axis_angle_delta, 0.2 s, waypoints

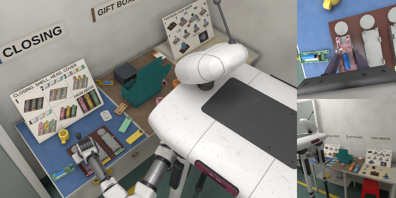R 590 277 31, 33 -3 -94, -12 -99 -1, 49. Base. Camera -90 570 1283, 43 -49 -76, -75 -66 1

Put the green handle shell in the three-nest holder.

position: -0.5 0.3 2.3; rotation: -0.11 0.12 0.99 3.0; gripper: 5.6
base: 0.0 0.0 0.0
